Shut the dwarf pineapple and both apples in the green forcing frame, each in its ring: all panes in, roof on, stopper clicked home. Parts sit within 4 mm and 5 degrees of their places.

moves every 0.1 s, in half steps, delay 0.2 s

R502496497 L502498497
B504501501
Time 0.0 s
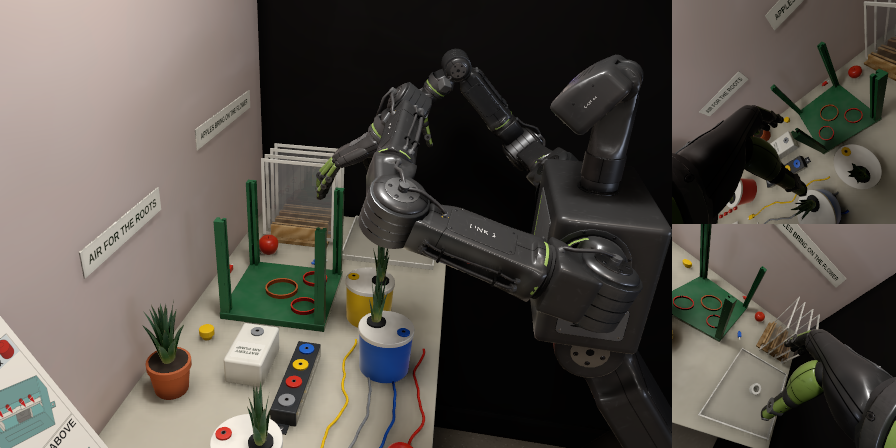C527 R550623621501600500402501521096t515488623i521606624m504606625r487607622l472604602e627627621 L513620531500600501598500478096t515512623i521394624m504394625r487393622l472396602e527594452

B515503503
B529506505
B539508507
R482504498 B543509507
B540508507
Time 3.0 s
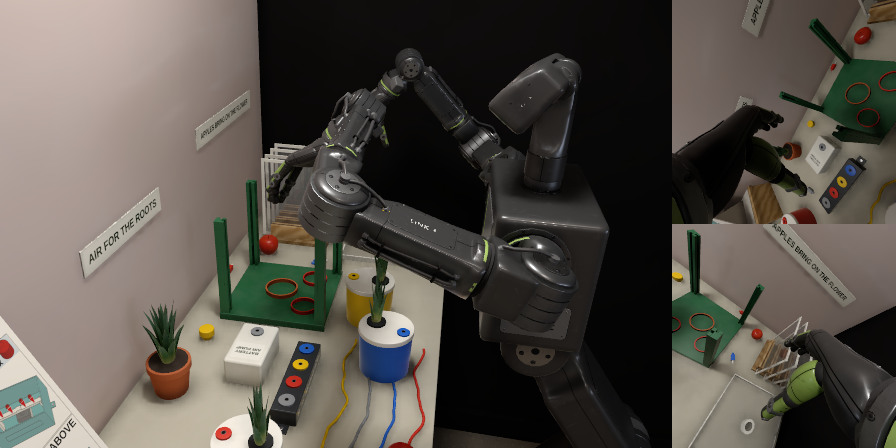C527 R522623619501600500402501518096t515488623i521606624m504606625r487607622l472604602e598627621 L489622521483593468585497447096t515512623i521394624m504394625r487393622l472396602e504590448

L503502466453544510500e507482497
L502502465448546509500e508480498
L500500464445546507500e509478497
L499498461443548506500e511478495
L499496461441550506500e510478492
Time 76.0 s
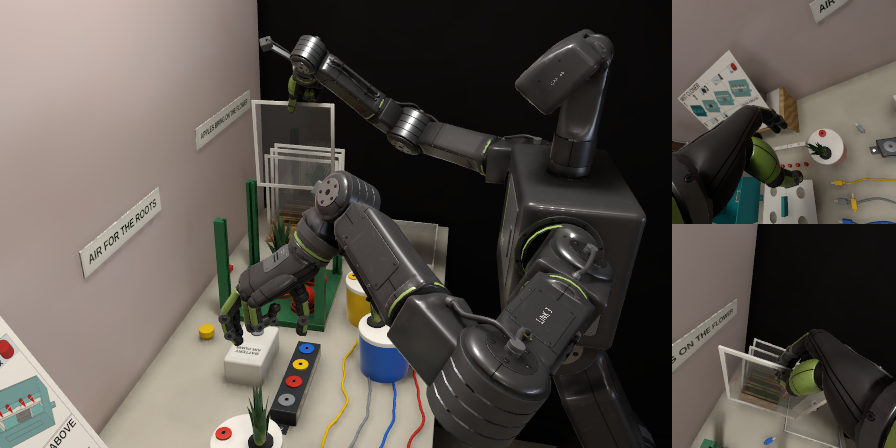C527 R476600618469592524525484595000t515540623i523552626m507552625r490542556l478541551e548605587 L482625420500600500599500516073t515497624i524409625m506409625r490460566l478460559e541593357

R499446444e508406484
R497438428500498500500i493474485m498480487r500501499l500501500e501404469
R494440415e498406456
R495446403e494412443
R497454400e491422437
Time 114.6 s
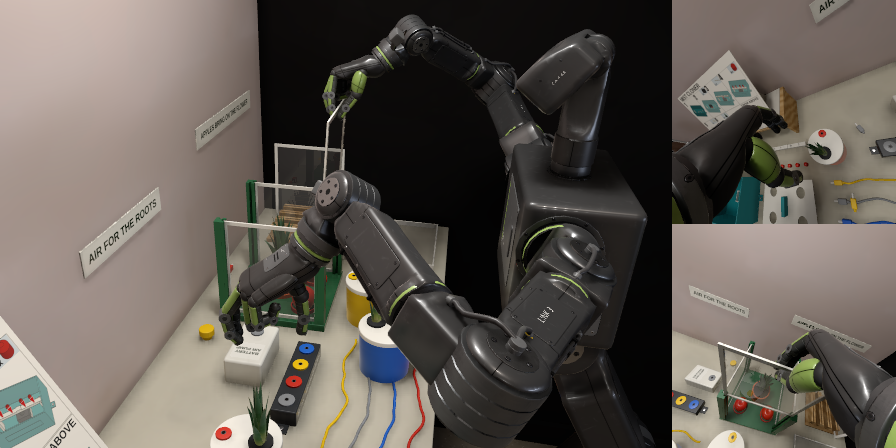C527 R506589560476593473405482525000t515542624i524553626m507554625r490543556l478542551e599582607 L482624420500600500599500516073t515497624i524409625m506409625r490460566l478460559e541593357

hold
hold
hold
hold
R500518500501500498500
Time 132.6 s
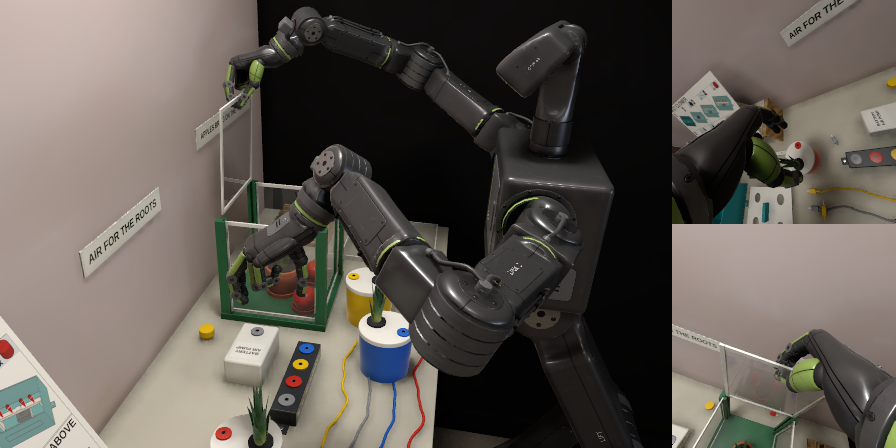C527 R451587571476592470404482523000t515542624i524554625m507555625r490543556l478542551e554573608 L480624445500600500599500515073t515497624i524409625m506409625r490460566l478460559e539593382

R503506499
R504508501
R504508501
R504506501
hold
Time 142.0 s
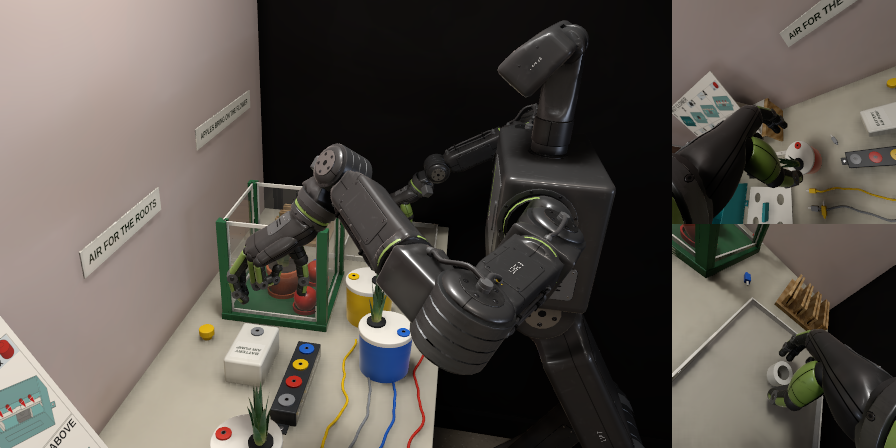C527 R547697637500600500402500518055t515512624i524581625m506582625r490540566l479539560e637611627 L480624445500600500599500515073t515497624i524409625m506409625r490460566l478460559e539593382

Rt500506500i500495500m500495500
hold
Ri500495500m500495500
Rt500504500i500495500m500495500
Ri500495500m501500500
Rt500503500i500495500
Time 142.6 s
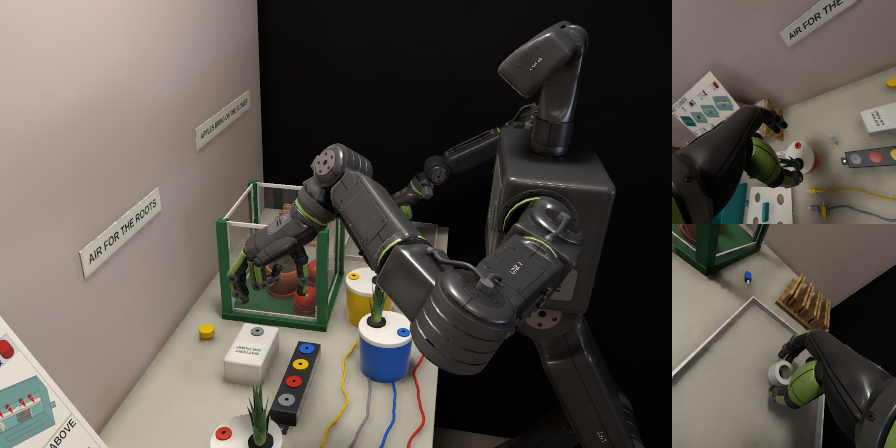C527 R547697637500600500402500518045t515517624i524577625m506577625r490540566l479539560e636611627 L480624445500600500599500515073t515497624i524409625m506409625r490460566l478460559e539593382

Rt500503500i500495500m500501500
Rt500503500i500495500
Rt500503500i500495500
Rt500503501i500501500
Rt500503501
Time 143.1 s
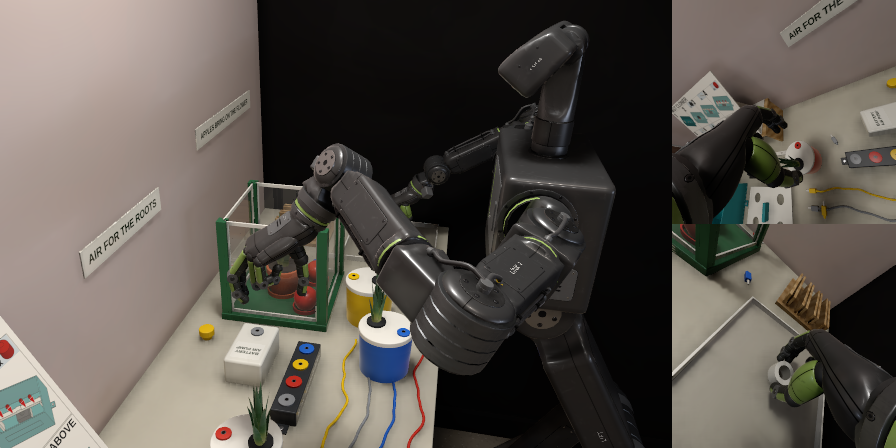C527 R547697637500600500402500518037t515521624i524570625m506577625r490540566l479539560e636611627 L480624445500600500599500515073t515497624i524409625m506409625r490460566l478460559e539593382

Rt500503500i500502500
Rt500505500
Rt499506500
Rt500504499i500498499m500498499
Rt500507498i499495499m500496499r500500498l500500498
Rr500500497
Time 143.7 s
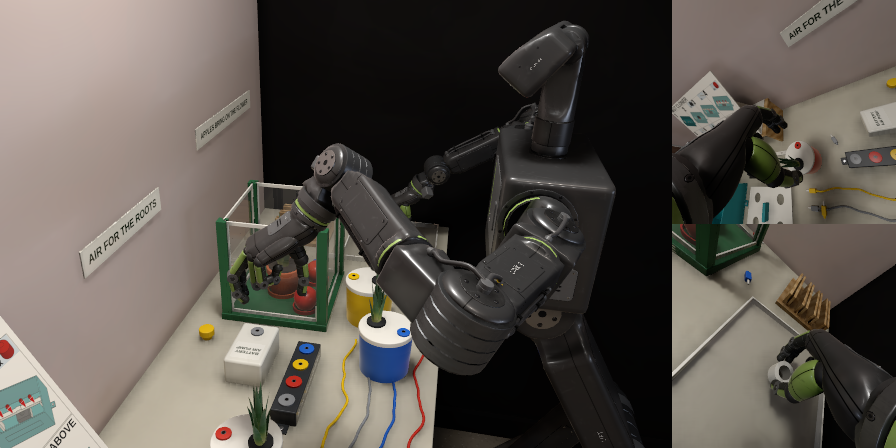C527 R547697637500600500402500518033t515526625i524571626m506577625r490540566l479539560e637611627 L480624445500600500599500515073t515497624i524409625m506409625r490460566l478460559e539593382

Rt500508498m500496499l501500497
Rt501509498m500496499r500500497
Ri500495499m500495499r500500497l501501497
Rt501510497
R501494498r500500497l500500498
R501476498i499495499l500500498
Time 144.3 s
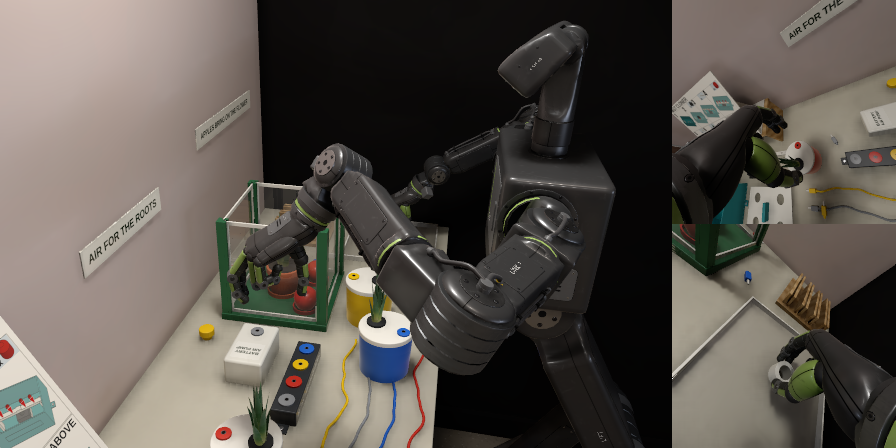C527 R547697637500600500402500518030t515527624i524569625m506576625r490540561l479540556e636611627 L480624445500600500599500515073t515497624i524409625m506409625r490460566l478460559e539593382

R500454500i499494499m500494499r500501497l500500498
R499436497t501512498l500501498
R499424494t501513497i499493499m500493499r500501498l500501498
R491412489m500493498r500501498e519504489
R479406481t501514496i499492498m500492498l500501499e508506496
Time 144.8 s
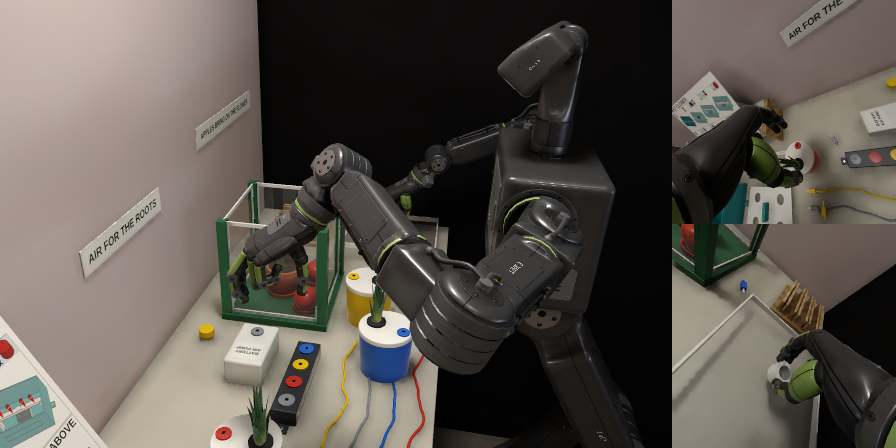C527 R547687637500600500402500518030t515527624i524569625m506575625r490541558l479540552e640610625 L480624445500600500599500515073t515497624i524409625m506409625r490460566l478460559e539593382

R468402476500502500500r499501499e492502504
R464402474e481498511
R460400473e470496516
R460402473e461496520
R458402477e450494522
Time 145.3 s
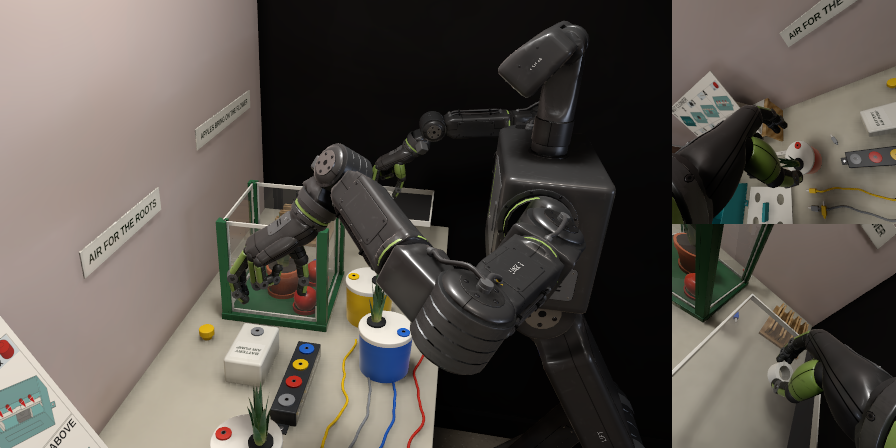C527 R540662632500600500402500518029t515527624i524568625m507575626r490542556l478541551e640610625 L480624445500600500599500515073t515497624i524409625m506409625r490460566l478460559e539593382

R455404477
R451406477499500502500
R448412473
R443420460
R439432447
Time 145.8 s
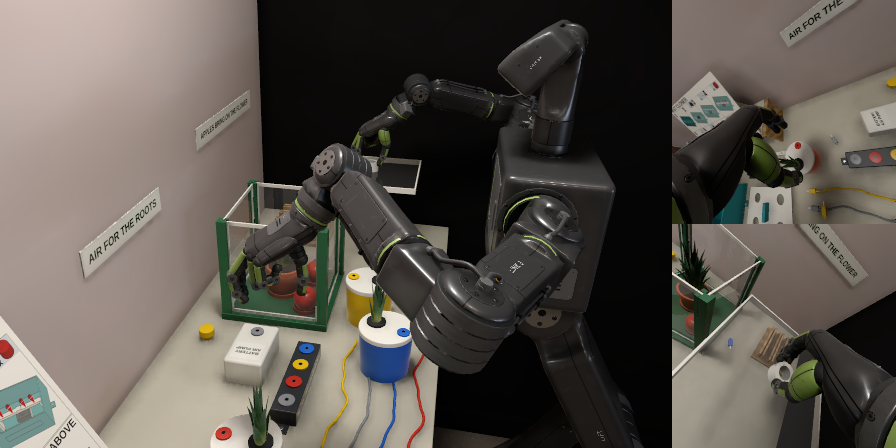C527 R527637626500600500402500518029t515527624i524568625m507575626r490542556l478541551e627608631 L480624445500600500599500515073t515497624i524409625m506409625r490460566l478460559e539593382

R436450434
R435466424
R437480418
R438490416500498500500
R439496414e413470486
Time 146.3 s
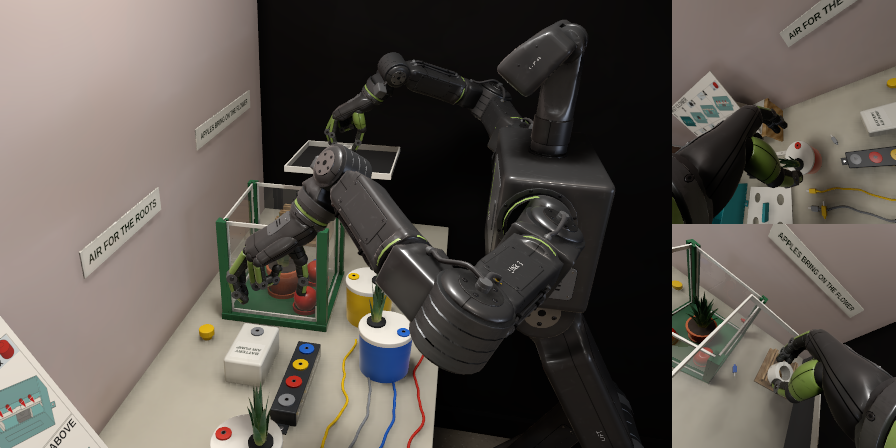C527 R510624610500600500402500518029t515527624i524568625m507575626r490542556l478541551e604600634 L480624445500600500599500515073t515497624i524409625m506409625r490460566l478460559e539593382

R439500414e415468480
R440498413499500502500
R443498412
R443498412
R445498413
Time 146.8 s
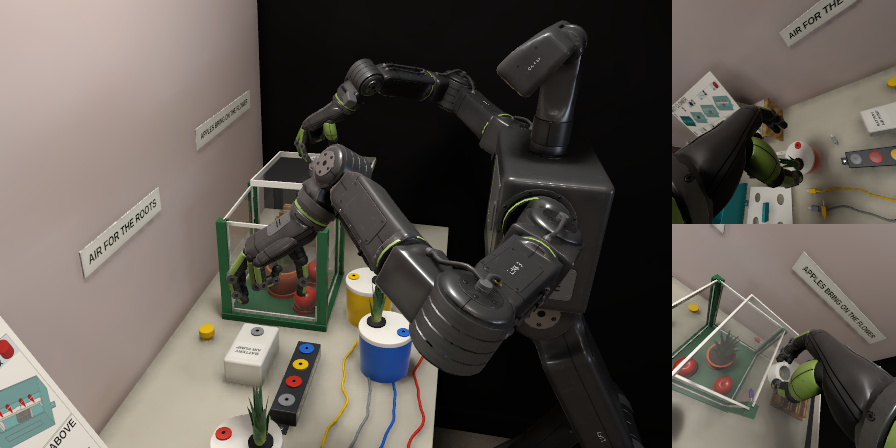C527 R493624587500600500402500518029t515527624i524568625m507575626r490542556l478541551e579592629 L480624445500600500599500515073t515497624i524409625m506409625r490460566l478460559e539593382

R449496421500498500500
R457498431
R469502449e454490465
R482506466e472494477
R493502486e486498488
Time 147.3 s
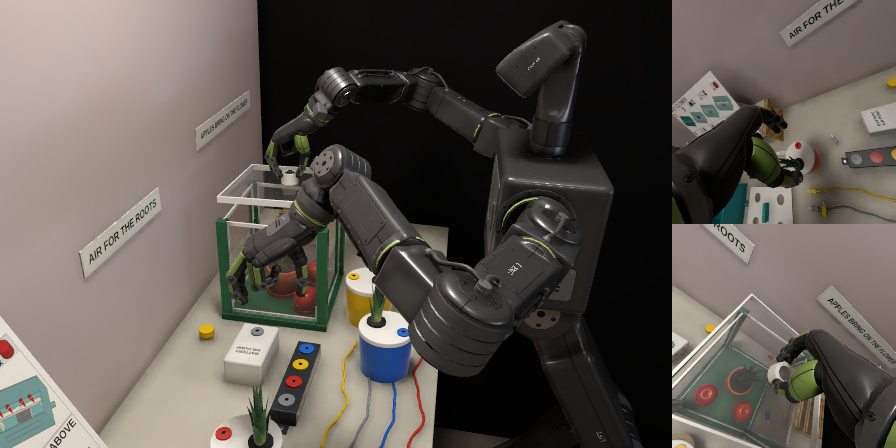C527 R478625565501600500401501517029t515527624i524568625m507575626r490542556l478541551e557589617 L480625445500600500599500515073t515497624i524409625m506409625r490460566l478460559e539593382

R499500497
hold
hold
hold
R504496501t503514496r500501500
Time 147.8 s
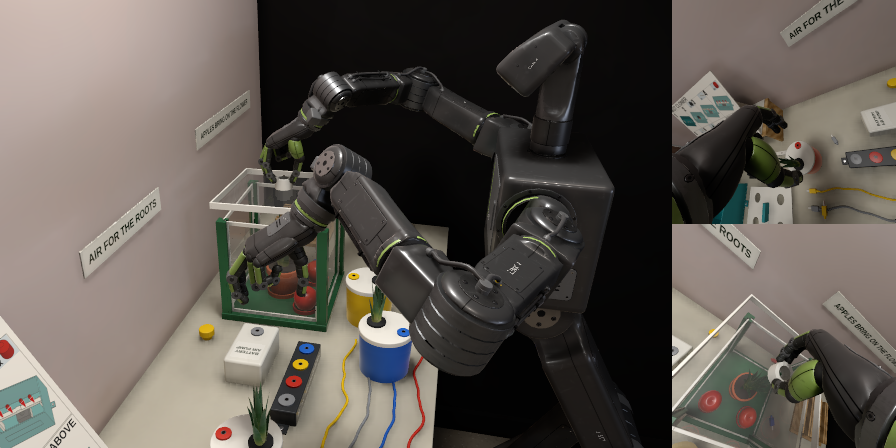C527 R476626562500600500401500517029t515527624i524568625m507575626r490542556l478541551e553588614 L480624445500600500599500515073t515497624i524409625m506409625r490460566l478460559e539593382

hold
R503502502502500501500
R504514505
R504524508503502502500
R503524509504502501500
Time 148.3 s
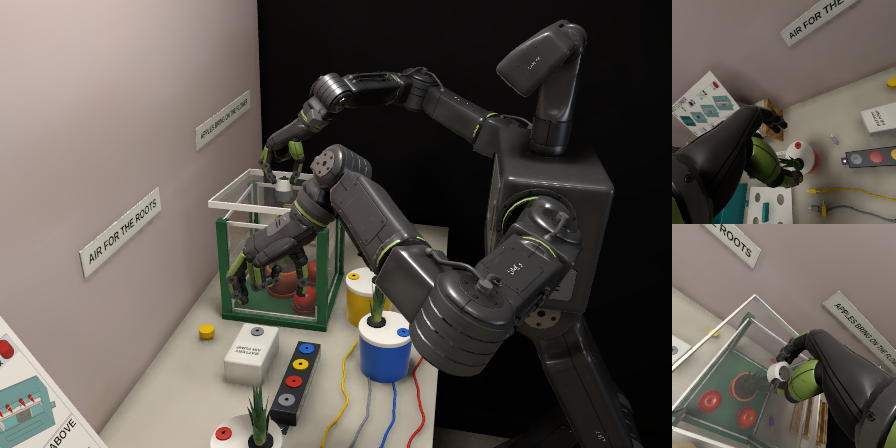C527 R476627562500600500401500517029t517527624i524568625m507574626r490543556l478541551e553588614 L480624445500600500599500515073t515497624i524409625m506409625r490460566l478460559e539593382

R504518505
Rt500514496
hold
R502496501
hold
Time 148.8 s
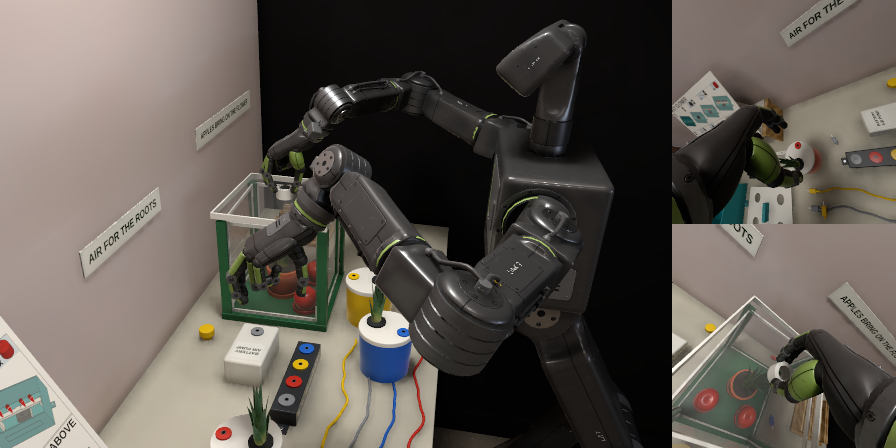C527 R477633564500600502402500518029t517527624i524568625m507574625r490543556l478541551e554590615 L480624445500600500599500515073t515497624i524409625m506409625r490460566l478460559e539593382

hold
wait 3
R505494503
hold
hold
hold
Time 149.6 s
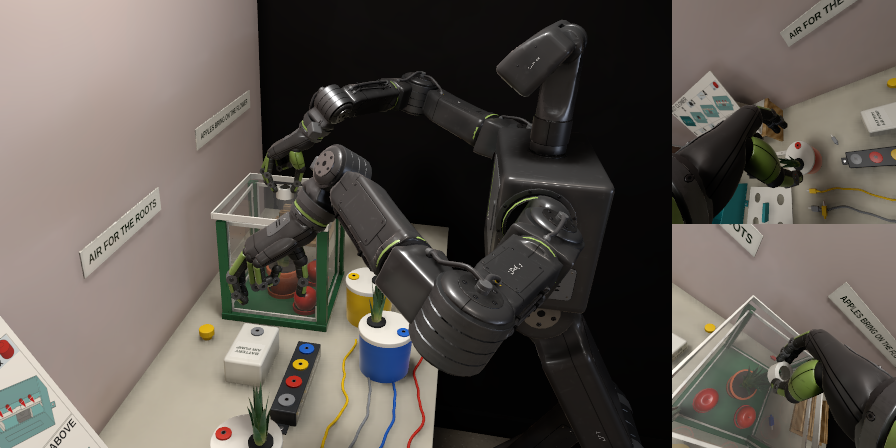C527 R477632564500600503402500518029t516527624i524568625m507574625r490543556l478541551e554591615 L480624445500600500599500515073t515497624i524409625m506409625r490460566l478460559e539593382

R503500499502498501500
R501506498503496499500
R501510498
R503510499500498500500
R504510501
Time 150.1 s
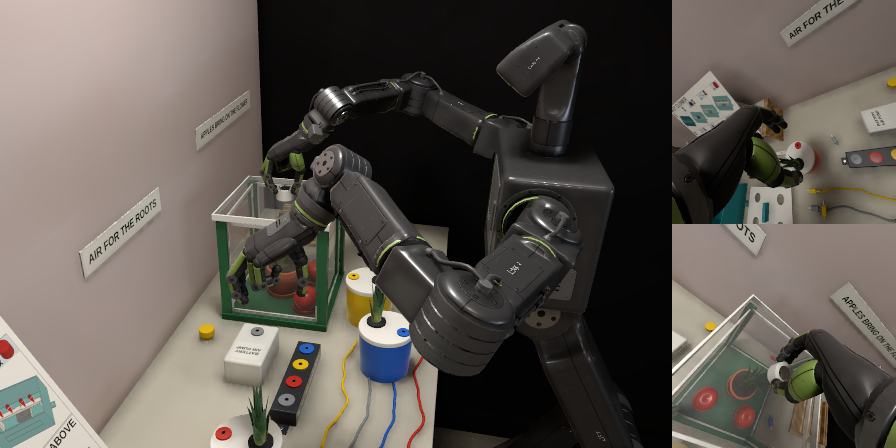C527 R477634564500600504401500516029t516527624i524568625m507574625r490543556l478541551e554591615 L480624445500600500599500515073t515497624i524409625m506409625r490460566l478460559e539593382

R504510501
R503506499
hold
hold
hold
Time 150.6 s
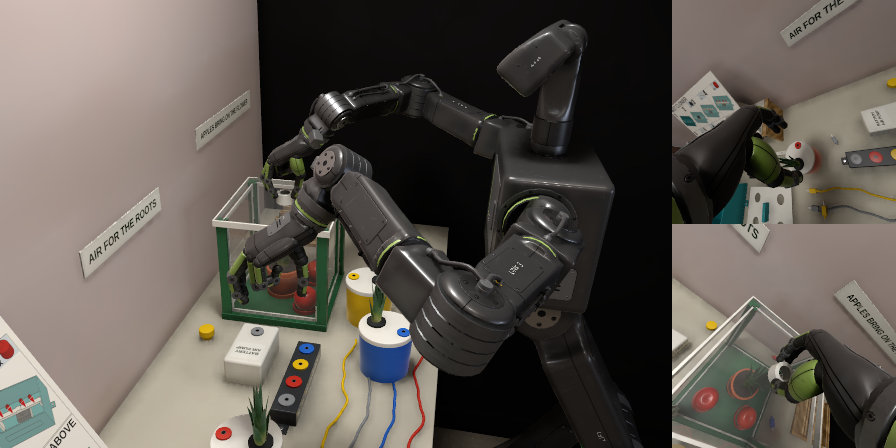C527 R477636564500600503401499515029t516527624i524568625m506574625r490543556l478541551e554592615 L480624445500600500599500515073t515497624i524409625m506409625r490460566l478460559e539593382

hold
R503500502
R502498501
hold
R501498498
R499498497
R499500497
R503502499t500514497i499494499m499493498
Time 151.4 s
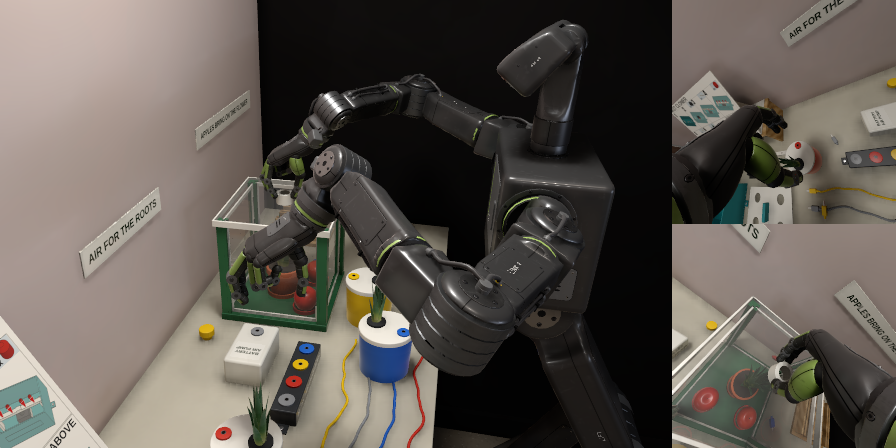C527 R476636563500600504401500515029t516527624i524568625m506574625r490543556l478541551e553592615 L480624445500600500599500515073t515497624i524409625m506409625r490460566l478460559e539593382

hold
R503504502
hold
R503502502
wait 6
R503494502
R503484502
R502476501
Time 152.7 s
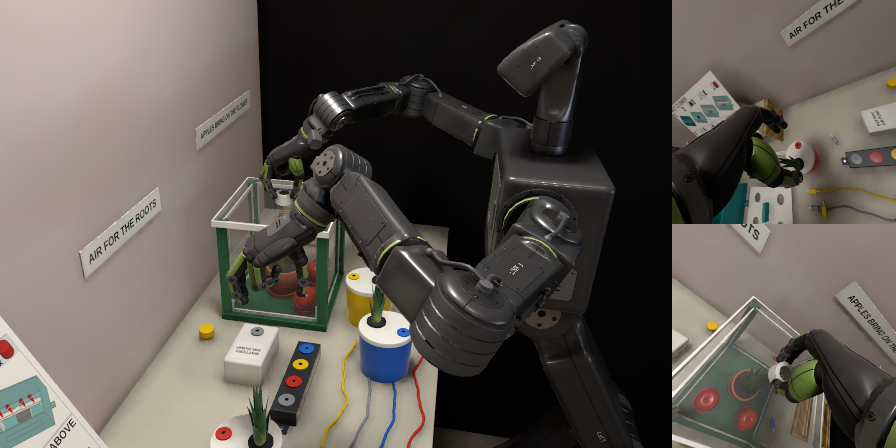C527 R476636563500600503401499515029t515527624i524568625m505574625r490543556l478541551e553592615 L480624445500600500599500515073t515497624i524409625m506409625r490460566l478460559e539593382

R503474499e499482494
R503480499
hold
hold
hold
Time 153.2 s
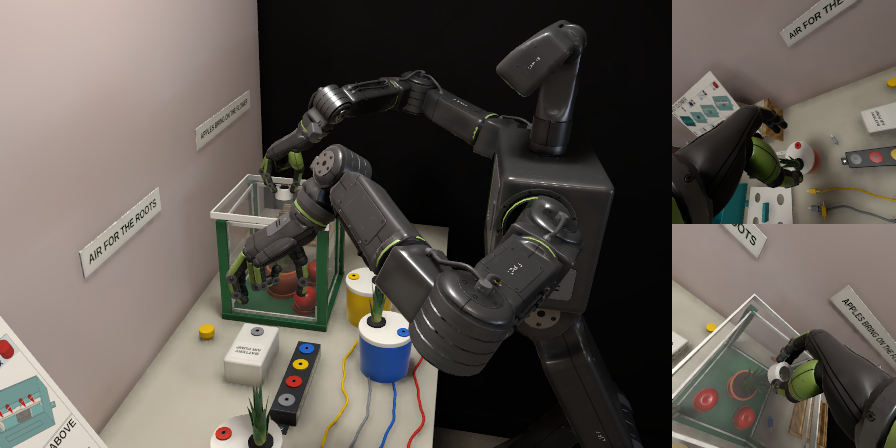C527 R476632563500600503401500516029t515527625i524567625m505574625r490543556l478541551e553590615 L480624445500600500599500515073t515497624i524409625m506409625r490460566l478460559e539593382

hold
R504496501501500498500
R504496501504500498500
R503496499504500498500
hold
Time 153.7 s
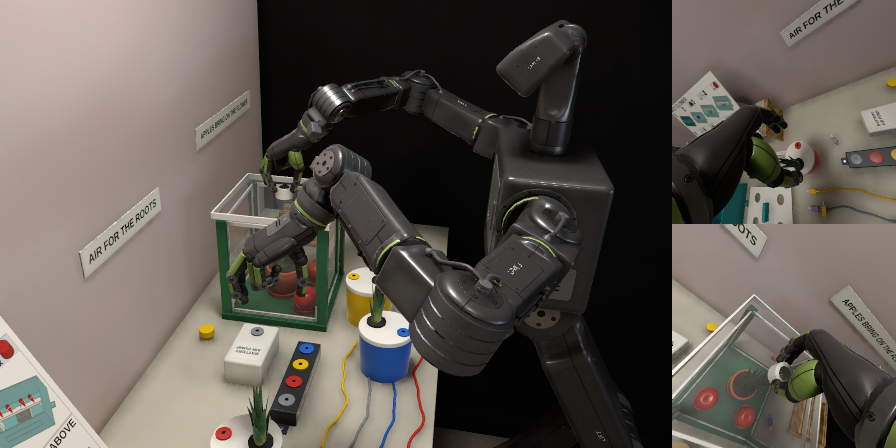C527 R476632563501600504401501515029t515527625i524567625m505574625r490543556l478541551e553590614 L480624445500600500599500515073t515497624i524409625m506409625r490460566l478460559e539593382

R502496501501500498500
R503496502
hold
hold
hold
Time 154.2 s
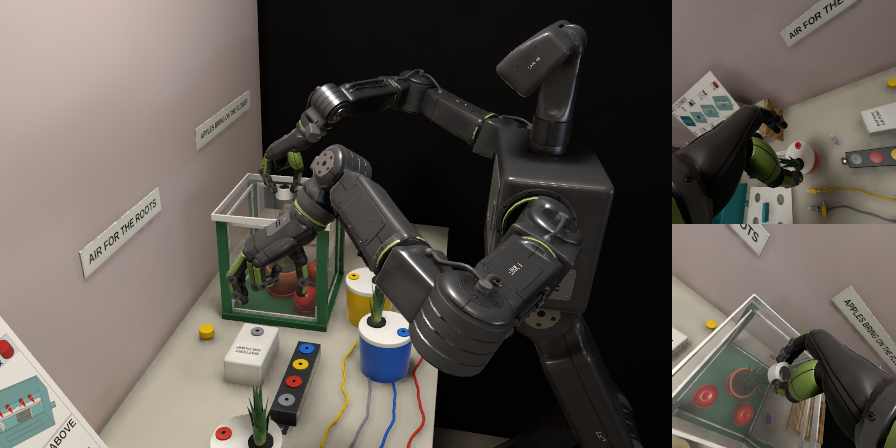C527 R476632563503600506401502515029t515527625i524567625m505574625r490543556l478541551e552589613 L480624445500600500599500515073t515497624i524409625m506409625r490460566l478460559e539593382

R502502501502500501500
R502510501
R503512499
R503510499500502500500
R503510502
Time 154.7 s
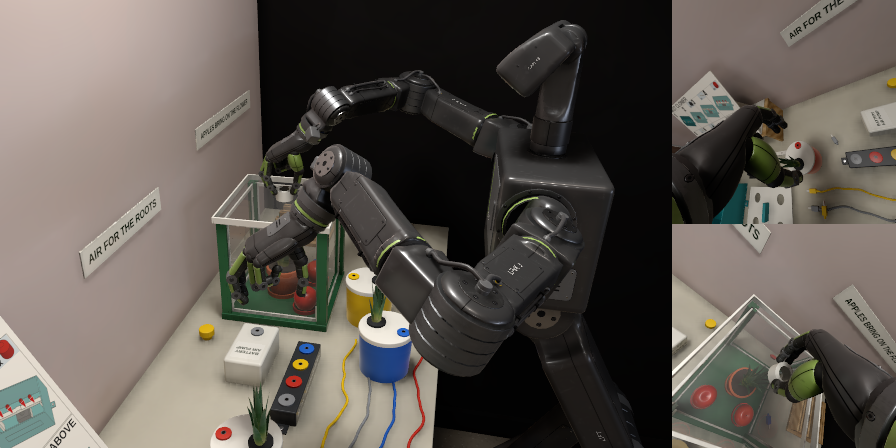C527 R476634563502600506401501515029t515527625i524567625m505574625r490543556l478541551e552590614 L480624445500600500599500515073t515497624i524409625m506409625r490460566l478460559e539593382

R504510501
hold
hold
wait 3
R503504502t501507498i500497499m500496499
Rt499500500i500499500m500499500
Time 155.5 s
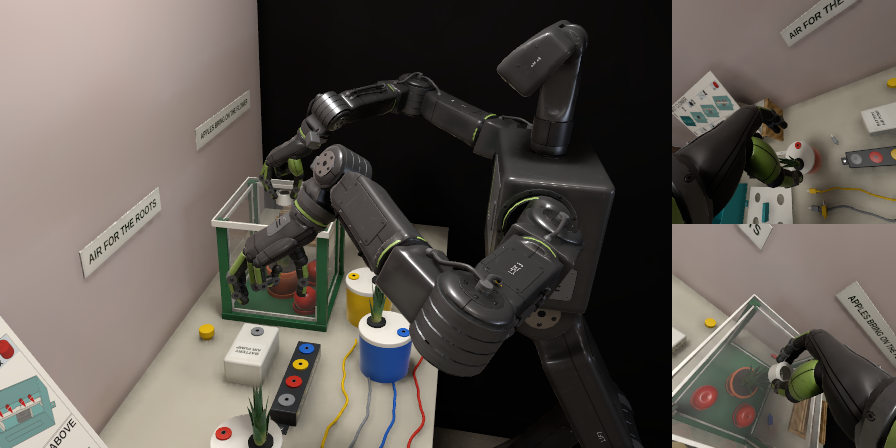C527 R476636563502600506401501516030t515526625i524568625m505575625r490543556l478541551e552591614 L480624445500600500599500515073t515497624i524409625m506409625r490460566l478460559e539593382

R503502502t500498500i500502500m500502500
Rt500496500i500505500m500504500
Rt500487500i500512500m500511500r500499502l500499501
Rt500484500i500514500m500512500r500499504l500499504
Rt500489500i500510500m501506500l500499503
Ri500504500m501498500r500499506l501499505
R503498499l500500503
Rr500499505l500500503
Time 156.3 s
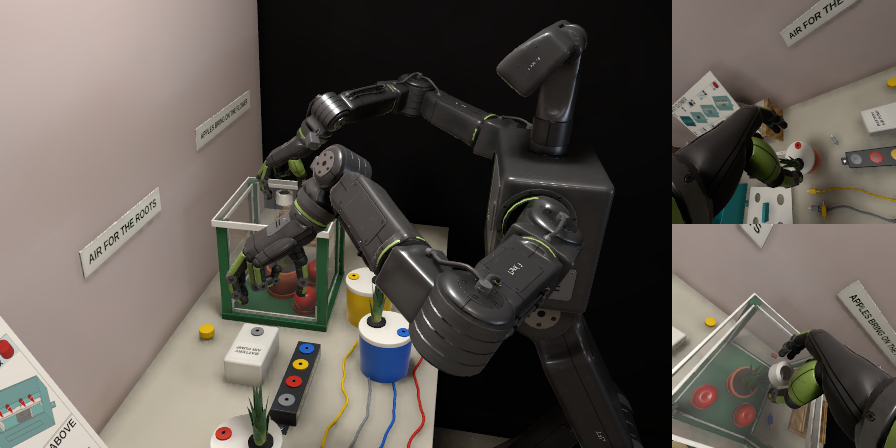C527 R476637563502600506401501516058t515511625i524582625m506587625r490542559l478540554e552591614 L480624445500600500599500515073t515497624i524409625m506409625r490460566l478460559e539593382

Rr500499503l500500502
Rr500500502
Rr500500501
Rl501500501
R502494501 L502500504t500493500i500506500m500506500
R502478501l501499501 L496510517502504501500t500487500i500512500m500512500
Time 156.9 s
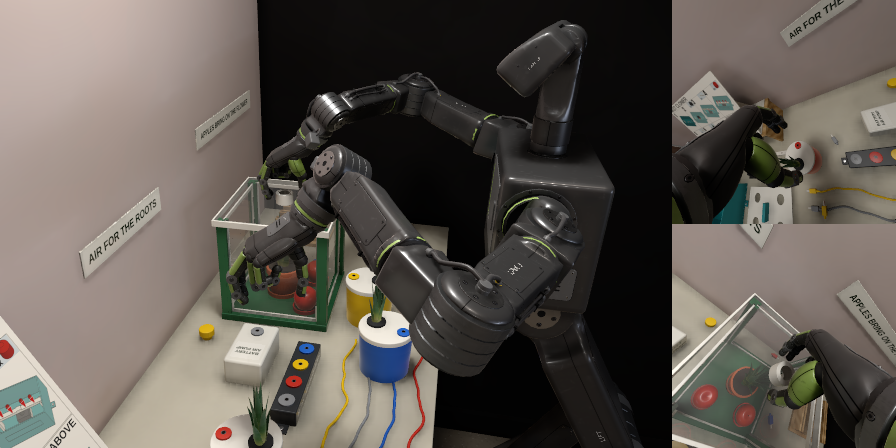C527 R476637563503600506401501516057t515511625i524582625m506583625r490540566l478540559e552591614 L480624445500600500599500515073t515497624i524409625m506409625r490460566l478460559e539593382

R504462505 L486522532503510499500i500512500m500512500
R513454523500498500500 L476534547506514499500t500495500i500502500m500502500r500500499
R523456544499494502500 L467544560507518500500t500498500i500503500m500503500r500500499
R536470569496490502500 L464554569507520500500t500498500
R545482588493490503500e579514555 L461558573507522500500t500492499i500506499m500506499r500500498l501500498
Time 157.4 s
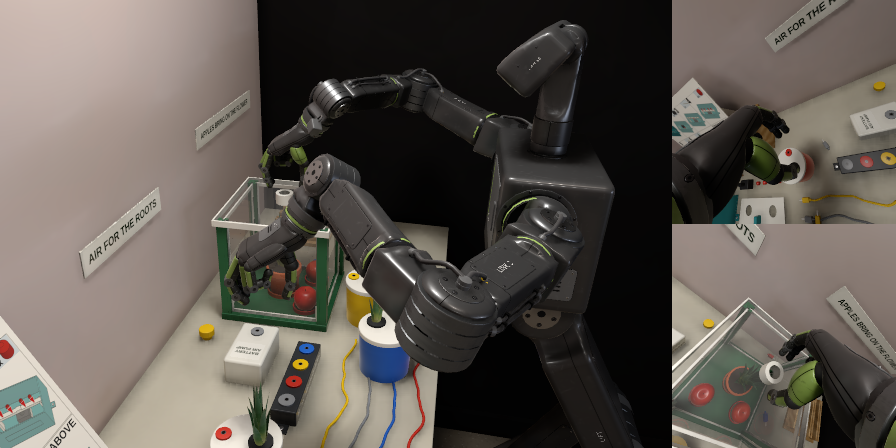C527 R478629566502600507401501515057t515511625i524582625m506583625r490540566l479539560e553589614 L476631453501600503600499507051t515485624i524420625m506419625r490460566l478460559e535594384

R548490594494490501500e584516551 L461560573507522500500t500497500i500501500m500502500r500500501l501501500
R546488590496490502500e581516541 L463562571507522500500t500501500m500499500r500500501
R541488580497492501500 L459562569506522499500
R537488568497494501500 L456560569506520499500m500499500l500500501
R528492552497496501500 L456560569506518499500
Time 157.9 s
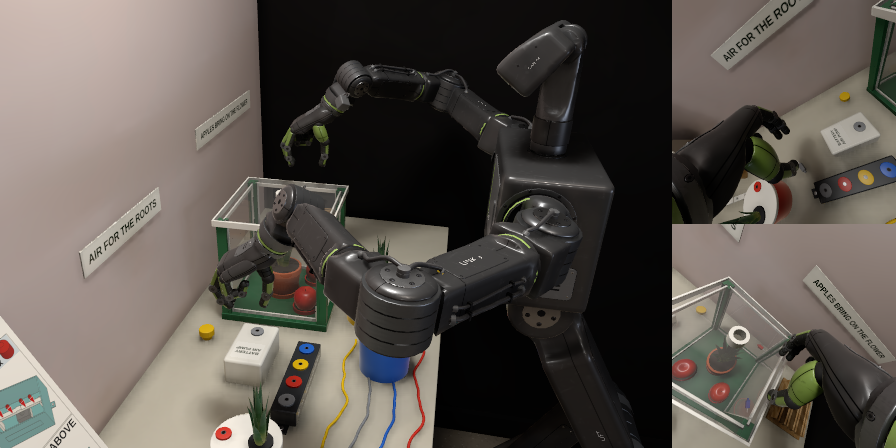C527 R489625589500600502400500506057t515511625i524582625m506583625r490540566l479539560e574592628 L465647473503600508599498486045t515482624i524423625m506423625r490460566l479461559e524598394

R519494537497496501500 L456560569507518500500
R509496518498498499500 L456560569507518500500
L458560568507518500500
L459560569506516502500e468534574
L461560570506514502500e473534578
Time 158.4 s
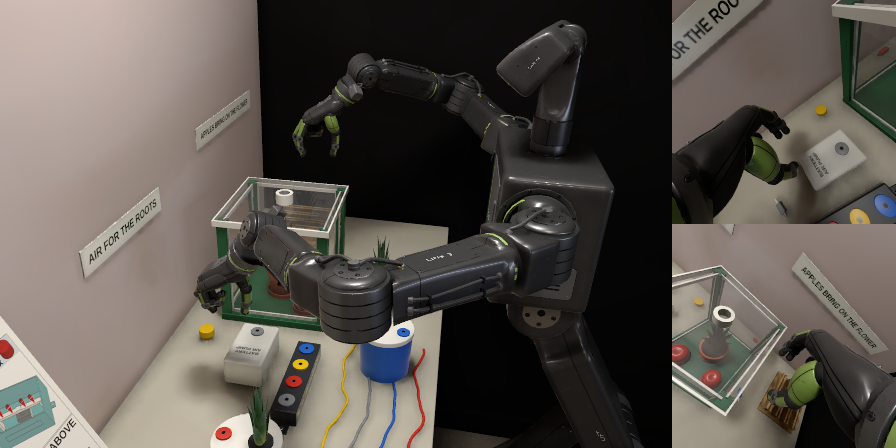C527 R494624600500600499400500502057t515511625i524582625m506583625r490540566l479539560e585595632 L453664492507599512595497469047t515484624i524422625m506422625r490460566l479461560e512606410

L461558573506512502500e475534584
L461556573503508502500e481538590
L465550568502504504500
L470544559502502504500
R502496497 L480536542
